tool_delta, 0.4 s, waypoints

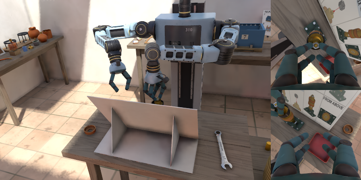R -117 546 985, 15 82 -56, -96 0 -27, 36, tips 19 -26 131, 19 26 131, -19 26 131, -19 -26 131. L 43 558 907, 0 100 0, -80 0 -60, 13, tips 18 14 131, 19 -15 131, -19 -9 129, -19 9 129. Base. Camera 1503, -4 50 87, 100 9 0

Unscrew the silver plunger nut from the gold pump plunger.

R500500500500500500501i500500500m500500500r500500500 L510516500500500373487t501496499i500505498m500500500r500500500 B500500500
